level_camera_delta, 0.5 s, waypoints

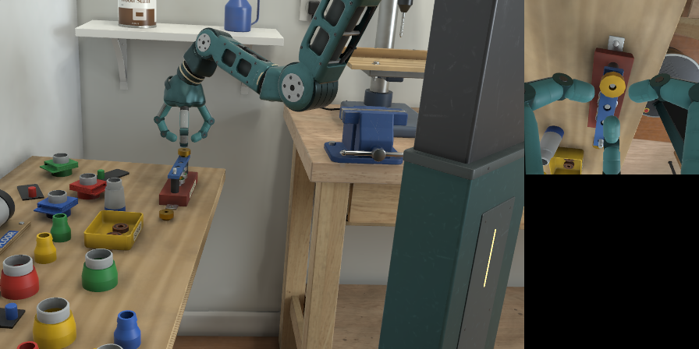R -157 401 1339, -1 100 0, 92 1 -40, 39, tips 0 -28 136, 24 14 136, -24 14 136. Base. Camera 501, 2 33 94, 100 -6 0

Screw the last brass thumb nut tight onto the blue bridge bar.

R496487398499413499499t500500500i500500500m500499500 B500500500
